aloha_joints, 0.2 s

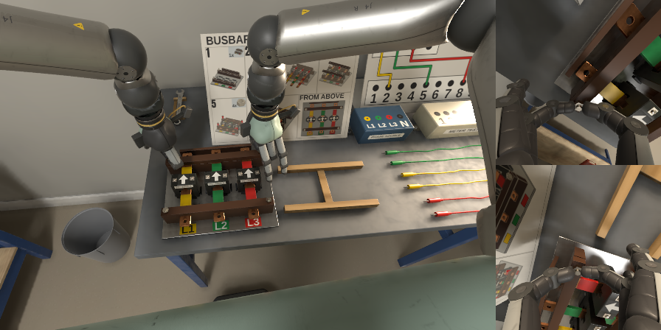R joints 103 25 -111 102 -72 8 -35, 511 -107 64, 0 1 -100, -93 -36 0, 7, tips 0 -14 129, 23 78 145, 0 11 130, -23 78 145. L joints 115 22 -129 103 -57 16 -159, 523 133 63, -1 0 -100, -84 -54 0, 8, tips 0 14 129, 23 -79 144, 0 -12 130, -23 -87 142. Torso joints 727. Base. Head -9 56. Camera 126 -11 592, 55 -9 -83, -16 -99 0
[2.002, 0.379, -2.256, 1.798, -0.989, 0.281, -2.779, 0.06, 0.000, 0.014, 0.129, 0.023, -0.079, 0.144, 0.000, -0.012, 0.130, -0.023, -0.087, 0.142, 1.797, 0.438, -1.935, 1.788, -1.259, 0.144, -0.605, 0.06, 0.000, -0.014, 0.129, 0.023, 0.078, 0.145, 0.000, 0.011, 0.130, -0.023, 0.078, 0.145, 0.727, 0.000, 0.000, 0.000, -0.156, 0.976]

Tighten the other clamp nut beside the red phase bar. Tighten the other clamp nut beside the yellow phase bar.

[1.999, 0.380, -2.255, 1.796, -0.990, 0.281, -2.771, 0.00, 0.000, 0.008, 0.125, 0.023, -0.077, 0.146, 0.000, -0.002, 0.125, -0.023, -0.089, 0.140, 1.797, 0.437, -1.937, 1.786, -1.258, 0.144, -0.615, 0.00, 0.000, -0.008, 0.126, 0.023, 0.077, 0.145, 0.000, 0.001, 0.125, -0.023, 0.079, 0.145, 0.727, 0.000, 0.000, 0.000, -0.154, 0.976]
